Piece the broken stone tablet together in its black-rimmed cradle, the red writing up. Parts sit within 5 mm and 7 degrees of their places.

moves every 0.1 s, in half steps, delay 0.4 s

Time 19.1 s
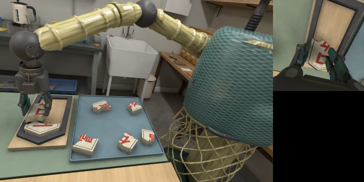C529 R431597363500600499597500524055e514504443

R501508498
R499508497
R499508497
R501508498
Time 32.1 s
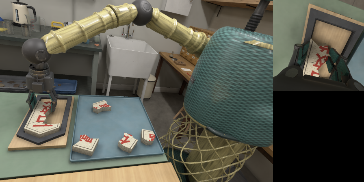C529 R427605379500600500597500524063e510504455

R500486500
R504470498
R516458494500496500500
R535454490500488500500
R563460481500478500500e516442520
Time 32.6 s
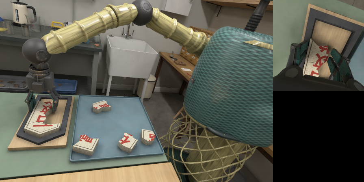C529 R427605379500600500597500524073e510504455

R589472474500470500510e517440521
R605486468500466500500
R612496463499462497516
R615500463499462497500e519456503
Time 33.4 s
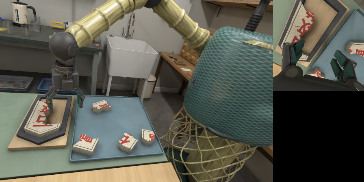C529 R456594370499600500584501554093e517483459

R616500461500462500500e517478485
R617500464500460500500e519478482
R614502465501462498500e517484478
R606502466501466498500e514488475
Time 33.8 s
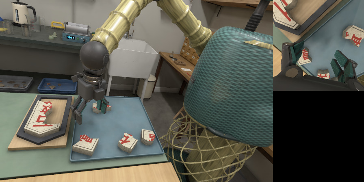C529 R485594362499600500562501579093e523473457

R591506471499470497500
R566510479499476497500
R545512486501484498500
R522508493
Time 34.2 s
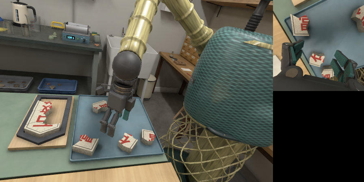C529 R507594355499600500540501592093e527469454

R507504497498498499500
R500502500
hold
hold
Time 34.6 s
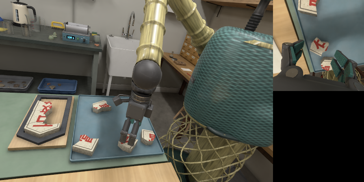C529 R520596351499600500525500597093e529468448

hold
R502512501
R502524504500500500487e494514494
R501532503e493518493
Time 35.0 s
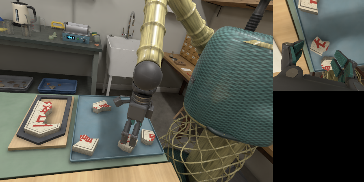C529 R520596351500600499524501597093e529468448

R499534502e492518490
R501532503e488522492
R502526501e486524500
R500516500e484524506
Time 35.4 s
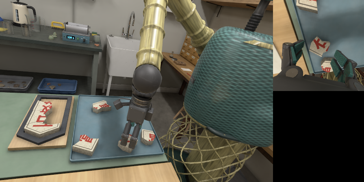C529 R521600351500600499524501597086e528469448

R500506500500502500500e485520509
Re491510506
hold
hold
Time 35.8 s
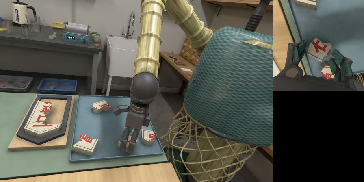C529 R521607352500600499525501597080e525475447

R500502500500500500471
hold
hold
hold
hold
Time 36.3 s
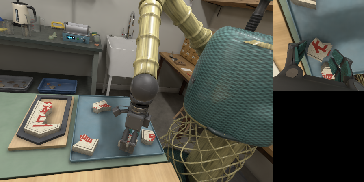C529 R521607352500600500525500597080e524477448

hold
R501486498
R500470500
R492452502500498500500e503482521
R481442504500494500500e499486531
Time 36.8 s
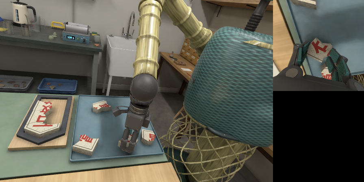C529 R521607352500600500525500597064e524477448

R454446508500486500500e490498537
R427462512500480500500e481514540
R404478516500476500500e471532541
R391490520500470500500e467544536
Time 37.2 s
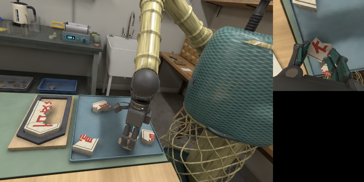C529 R519599352500600500524500597064e524473452

R386496521500468500500e468548531
R384498520501468503500e470552524
R385498518501470503500e475550517
R388500518499470502500e476552511
